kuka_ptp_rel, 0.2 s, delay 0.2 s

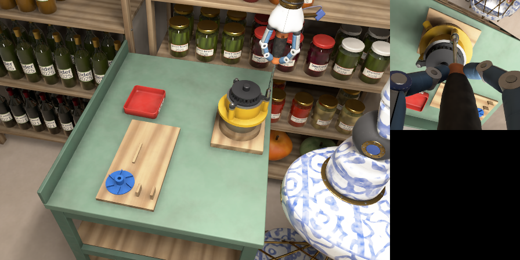R joints 24 -3 -22 113 0 70 -129, 296 -239 317, 2 2 -100, 12 99 2, 19, tips 0 -15 145, 16 10 146, -15 9 146. Torso joints 587. Base. Camera 386 595 879, 10 -67 -73, -98 -18 3

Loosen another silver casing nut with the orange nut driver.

PTP_REL {A1 0.58, A2 -0.27, A3 0.62, A4 -0.27, A5 -0.17, A6 0.23, A7 17.20}
GRIP(3.6)
